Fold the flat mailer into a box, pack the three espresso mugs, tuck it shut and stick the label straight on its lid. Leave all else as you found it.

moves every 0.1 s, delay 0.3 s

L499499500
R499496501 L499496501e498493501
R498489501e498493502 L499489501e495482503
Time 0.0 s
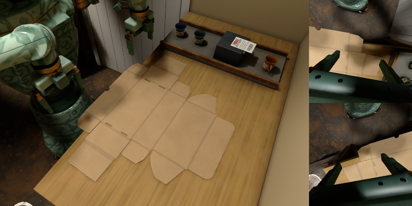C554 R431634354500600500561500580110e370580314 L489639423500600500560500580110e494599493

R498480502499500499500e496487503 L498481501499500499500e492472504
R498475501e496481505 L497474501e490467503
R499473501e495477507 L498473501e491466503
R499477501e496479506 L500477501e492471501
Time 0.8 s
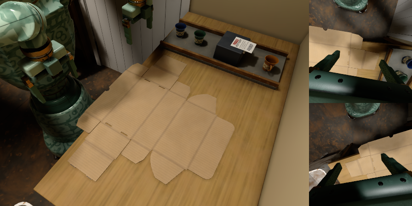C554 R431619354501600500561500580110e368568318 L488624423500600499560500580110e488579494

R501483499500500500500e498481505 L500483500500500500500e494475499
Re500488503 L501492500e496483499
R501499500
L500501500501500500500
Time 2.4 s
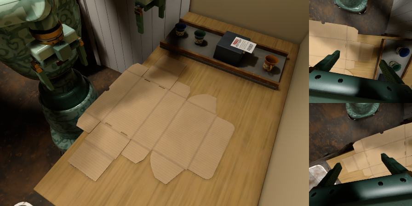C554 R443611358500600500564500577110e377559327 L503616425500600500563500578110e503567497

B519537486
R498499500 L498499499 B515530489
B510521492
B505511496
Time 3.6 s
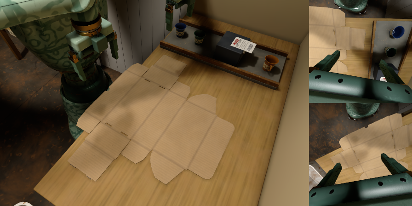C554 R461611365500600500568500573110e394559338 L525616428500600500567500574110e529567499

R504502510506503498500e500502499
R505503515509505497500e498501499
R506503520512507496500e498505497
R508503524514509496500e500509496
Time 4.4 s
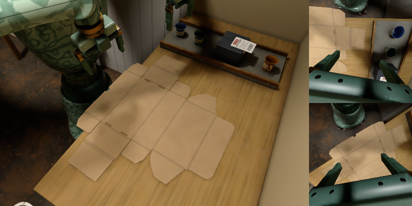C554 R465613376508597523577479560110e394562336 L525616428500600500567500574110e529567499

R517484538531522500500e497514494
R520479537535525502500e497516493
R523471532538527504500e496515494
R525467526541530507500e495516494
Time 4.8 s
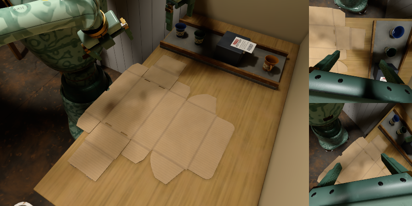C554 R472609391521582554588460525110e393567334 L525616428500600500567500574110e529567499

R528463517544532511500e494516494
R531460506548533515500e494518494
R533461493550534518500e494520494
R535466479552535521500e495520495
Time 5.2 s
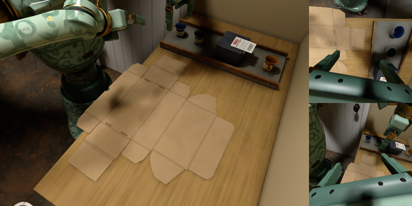C554 R482596402543547577590473466110e391572332 L525616428500600500567500574110e529567499

R535475466555536524500e493520495
R532487454557535526500
R528501444558535528500
R523517438557536529500
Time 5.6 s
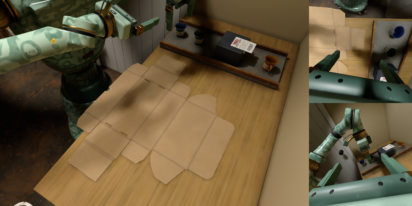C554 R497582395573509568560539430110e389579330 L525616428500600500567500574110e529567499

R515533436557537529500
R504548438555537529500
R493561443552537530500
R481569451550537530500e491518498
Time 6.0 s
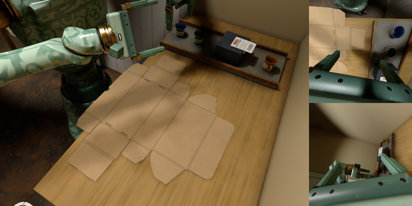C554 R507588370596504527503597475110e386586329 L525616428500600500567500574110e529567499

R470573460546537529500e492519499
R461572469542537529500e491516499
R454567477537537529500e493513500
R448560484533536528500e493511500
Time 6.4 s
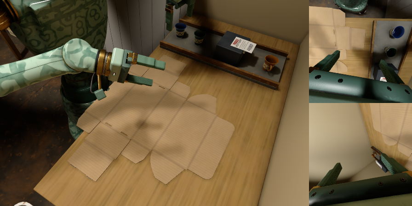C554 R500616349591540491470580552110e382594328 L525616428500600500567500574110e529567499

R447549489529535526500e493510500
R449538492525533524500e496511501
R452528494521531523500e497509501
R455519496517528521500e497508501
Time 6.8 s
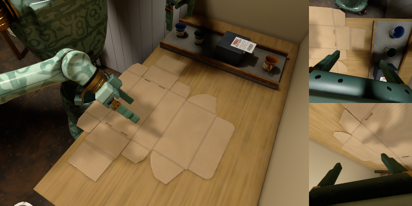C554 R480641342560578481487533594110e379599328 L525616428500600500567500574110e529567499

R460512497514526518500e497507501
R465506497512523516500e498506501
R470502498511520514500e498505500
R475500498509517512500e499504500
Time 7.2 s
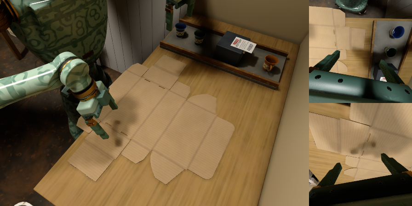C554 R462650340528595486521508597110e377603328 L525616428500600500567500574110e529567499

R478498498507515510500e499504501
R483496498505512508500e499503501
R486497498504510507500e499502500
R490498499503507505500e500502500
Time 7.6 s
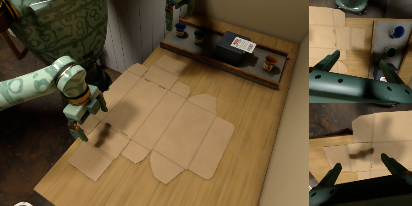C554 R451650339508600495544501590110e376605329 L525616427500600500567500574110e529567499

R493498499502505503500e499501500
R496499500501502502500e500501500
R498499500501501501500
hold
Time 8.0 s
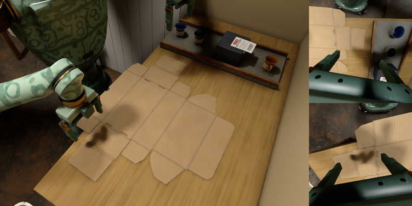C554 R447649338501600499554500584110e375606329 L525616427500600500567500574110e529567499

hold
hold
hold
L498501498500500500497
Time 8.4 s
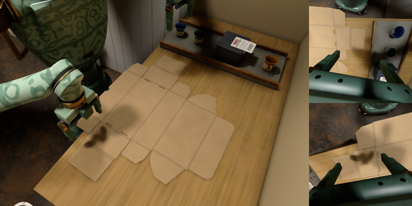C554 R446649338500600500555500584110e375606329 L525616428500600500567500574110e529567499

L488511484500499500500
L476521470500497500496
L470526461500496500500
L469526460499496500496
L469527461499496500500
L469527461499496500500
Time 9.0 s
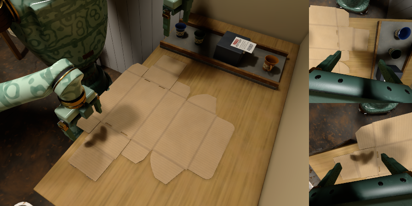C554 R446649338500600500555500584110e375606329 L519622419500600501565500576103e529568488

L470526461499496500500
L470526460499497500500
L470526461499497500500
L469527461499496500500
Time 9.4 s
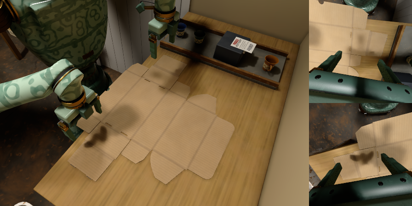C554 R446649338500600500555500584110e375606329 L507633403500600501561499579099e526571469

L469527461499496501500
L471525463499496501500
L482516476499498500500
L493505492
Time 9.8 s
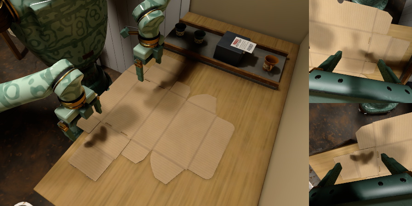C554 R446649338500600500555500584110e375606329 L495644386500600501557499582099e518577450

hold
L500499501
hold
hold
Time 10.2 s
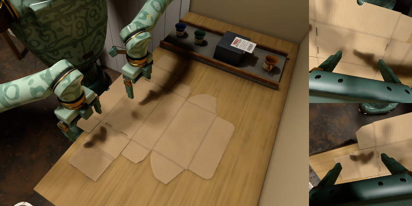C554 R446649338500600500555500584110e375606329 L489650378500600500555500584099e514580444

hold
L500499500
hold
hold
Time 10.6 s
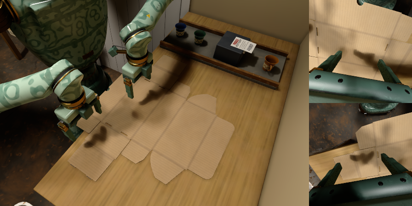C554 R446649338500600500555500584110e375606329 L489650378500600500555500584099e514580444

hold
R514506488499500500460 L500506501
R528513475499500500460 L500513501
R535517469500500500460 L501518500
R535517469500500500460 L501517499
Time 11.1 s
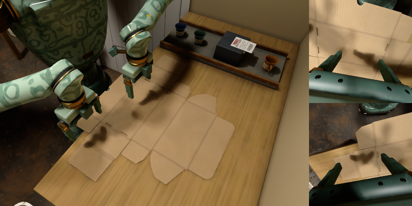C554 R448650336500600500555500584108e377606329 L489650378500600500555500584099e514581444

R534516469499500500460 L500516500
R534516469499500499461 L500516501
R535516469 L501517501
R533517471 L501517500
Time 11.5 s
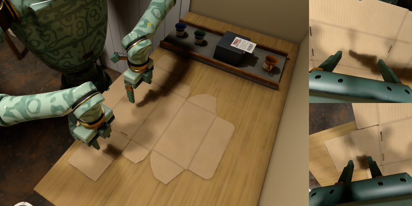C554 R463657323499600500555500584029e392611332 L489658378500600500555500584099e514586443

R521519482499499500500 L500517500
R508520493 L500516500
R501513499 L499509501
hold
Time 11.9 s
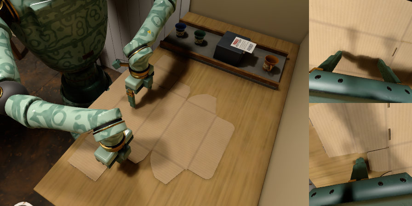C554 R475665313499600501555499584000e408612339 L490665378500600500555500584099e513590443

hold
hold
R502503504 L500503500
R505502509 L500504500
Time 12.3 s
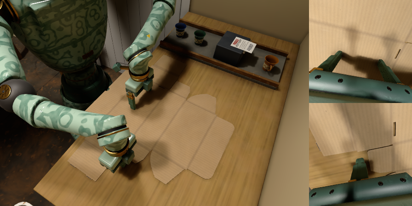C554 R476667312500600500554500584000e408613339 L490667378500600500555500584099e513592442

R508502512500500500500
R508500512
R506494509
R505485508
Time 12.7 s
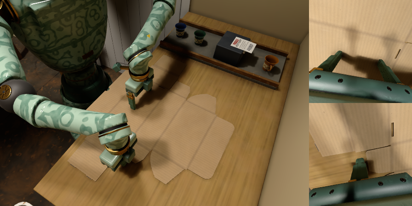C554 R477667314500600499554501584000e409614340 L490667378500600500555500584099e513592442

R506479509
R506481509
R500501501
R495521493502500499500
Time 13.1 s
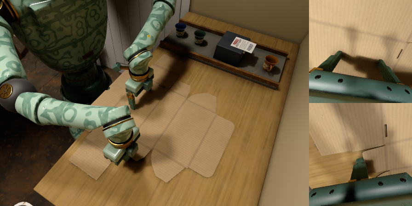C554 R478662317500600499555501584000e410612340 L489667378500600500555500584099e513592442

R497522497505500497500
R504509506508500495500
R506498508509500494500
R505494507510500494500
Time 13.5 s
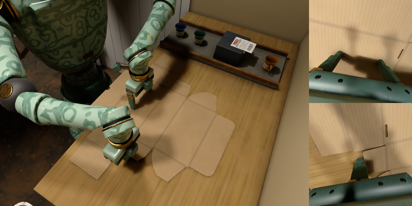C554 R478666316501600502554498584000e409614340 L490667378500600500555500584099e513592442

R504491506509500494500
R504490507510500493500
R507487510513500491500
R509485514514500491500
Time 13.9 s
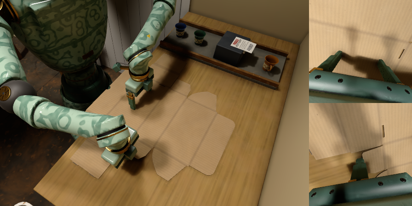C554 R479665318509598515554483582000e408614339 L490667378500600500555500584100e513592442

R513488521
R517493527501500500500
R520498530494500504500
R520501529490500506500
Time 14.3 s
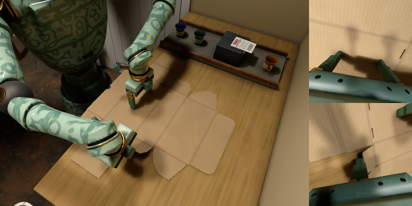C554 R482659323519594529551465579000e407614339 L489667378500600500555500584099e513592442

R518505527488500508500
R517510525487500509500
R514515521486500509500
R510516515487500508500
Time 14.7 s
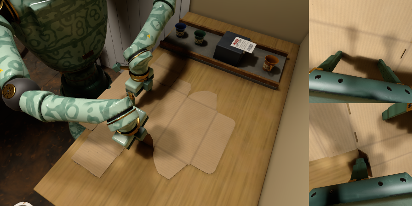C554 R490660335511598517553479582000e414613342 L489667378500600500555500584100e513592442

R505511508492500505500
R502502502
R499485501
R495468501
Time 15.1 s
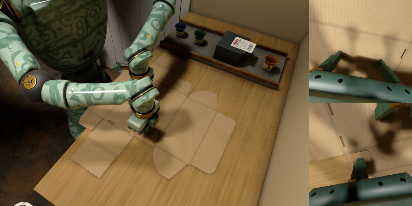C554 R494665341500600500555500584000e422613348 L489667378500600500555500584099e513592442

R481469504500500500500
R467483510
R457496512
R453502511
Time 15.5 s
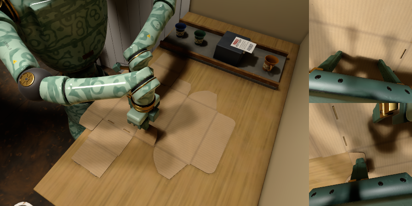C554 R491656342500600499554500584000e419609345 L489667378500600500555500584099e513592442

R452505503
R451506495e454507484
R451506491
R451507489
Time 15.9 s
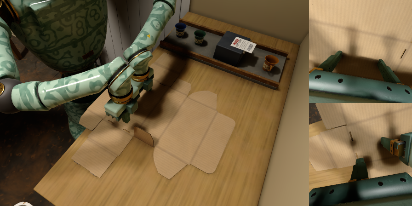C554 R473655346501600499554501584000e401610335 L489667378500600500555500584099e513592442

R452506489
R453507490
R457513494
R463521498
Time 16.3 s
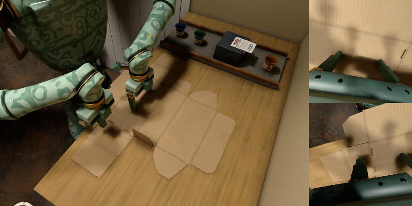C554 R453658342500600499554501584000e381612330 L489667378500600500555500584099e513592442

R477523500
R492520500
R500512500
hold
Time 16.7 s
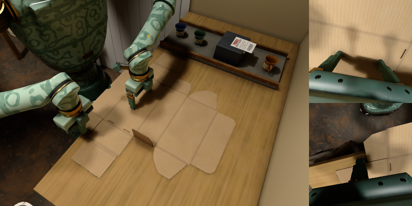C554 R438665340500600499555500584000e366614331 L489667378500600500555500584099e513592442

R500504500
hold
R501504501
R504503504500499500500
R507502508500498500500
R509502511
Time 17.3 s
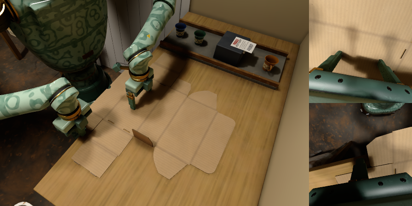C554 R438667340500600499555500584000e366615331 L489667378500600500555500584099e513592442

R509500511e509506502
R507494509
R505485507
R505479507
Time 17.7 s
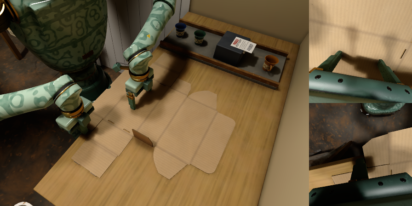C554 R440667343499600499553501585000e369616331 L490667378500600500555500584099e513592442

R506482507
R501501499
R496521492501500499500
R497521496505500497500
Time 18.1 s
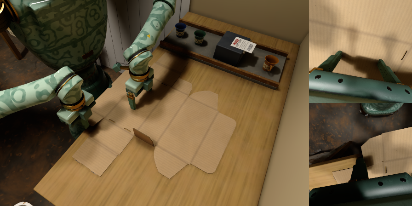C554 R441661346499600499553501585000e371613330 L490667378500600500555500584099e513592442

R503509506508500495500
R506498509509500494500
R505493507510500494500
R504491505510500493500
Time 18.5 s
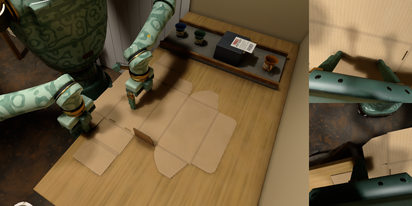C554 R441667345503600505553494585000e368617332 L490667378500600500555500584099e513592442

R504490505510500493500
R506488509513500492500
R508485513514499492500
R513488520
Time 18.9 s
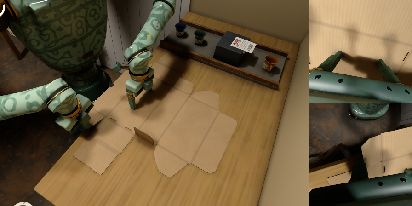C554 R442664347512598518552478583000e364617332 L490667378500600500555500584100e513592442

R517492526501500499500
R519497529494500504500
R518501528489500506500
R517506527487500508500
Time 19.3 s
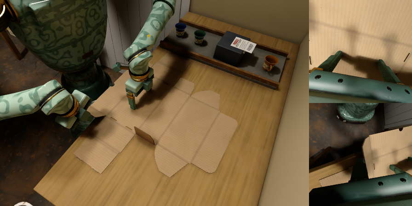C554 R447659354518594529549466580000e365617332 L490667378500600500555500584099e513592442

R516511526487500509500e546502504
R513515521486500509500
R510516516487500508500
R506511508492500505500
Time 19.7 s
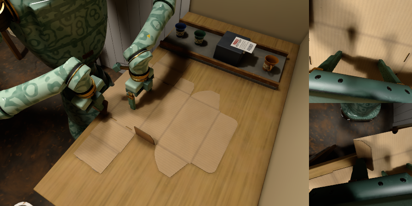C554 R454661365508599512552486584000e382617332 L490667378500600500555500584099e513592442

R502503503
R500488500500500500500
R502473499500500500540 L501502502500500500494
R512470498500500500540 L510493513
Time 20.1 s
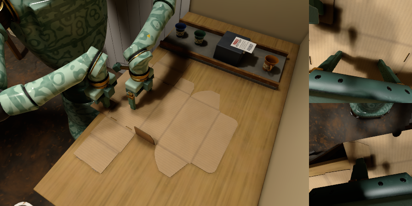C554 R456665369500600499553501585000e393616334 L490667378500600500555500584099e513592442

R524478500501500500540 L522483525500500500460
R534489502501500500540 L533482529500500500460
R538499502500500500540e531504514 L539488528500500500460
R539505501500500499522 L541495526500500500460
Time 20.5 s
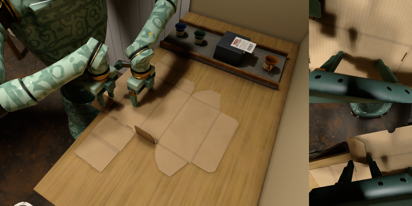C554 R461655368500600500553501585049e398609334 L494664383500600500555500584064e517589448

R538508501 L543497525500500500475
R530518500 L543498525
R519528499 L543499524
R509525498 L542500524
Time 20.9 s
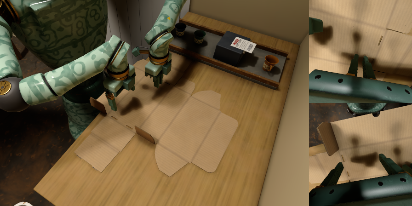C554 R477656369500600500553500585100e411610340 L510661394500600499555500584000e526587462

R502517499 L542501524
R500511500 L538507522
R499510500499499500500 L531514517
L518518509501498500500
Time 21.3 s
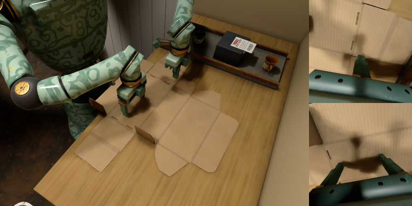C554 R483665369500600500553500585100e414616344 L528661404500600499555501584000e530589474

R499506500 L507519503
L501512500
L500505500
L500504500500499500500
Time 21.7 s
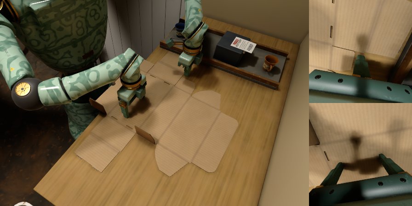C554 R483666369501600500552499585100e414617344 L537668409499600500554500584000e531593477

hold
hold
R499505500 L503503494500502500500
L506502488500504500500
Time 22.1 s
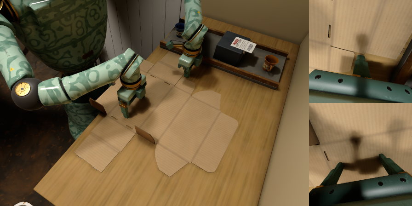C554 R483666369501600500552499585100e414617344 L537668409500600500553500585000e531593477

L504502485
L498500488
L496493491
L495485492499501500500
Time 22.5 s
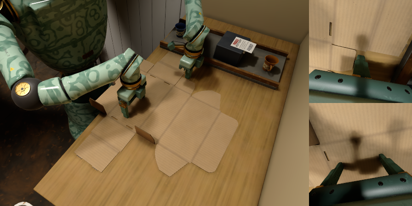C554 R483666369501600500553499585099e414617344 L538668406500600501556500583000e530594474

L493479491
L493481492
L498501500
L504521507499500501500
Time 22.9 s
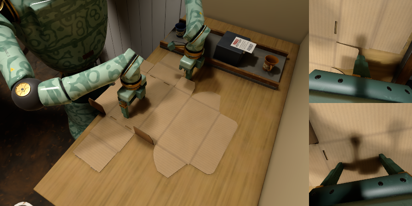C554 R483666369500600500552499585099e414617344 L537663403501600501556499583000e530592472

L501522503496500504500
L496509495492500506500
L494497492490500506500
L494493493490500507500
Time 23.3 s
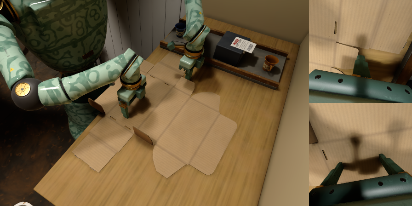C554 R483666369501600500552499585100e414617344 L538667404499600498557502582000e530595474

L494491494490500507500
L494491494490500507500
L492488491488500509500
L489484487487500510500
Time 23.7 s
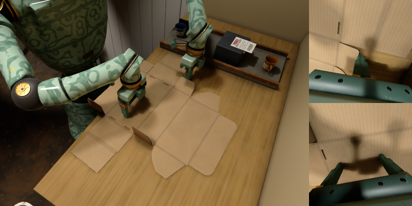C554 R483666369501600500552499585099e414617344 L537665402490598485556518581000e531597479

L485487481
L481493475499500501500
L480497472506500496500
L481501472510500493500
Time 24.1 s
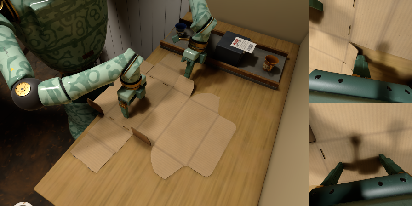C554 R483666369501600500552499585099e414617344 L533660397480594471553535577000e532598483

L481506473512500491500
L482511475513500490500
L485514479514500490500
L489515485513500491500
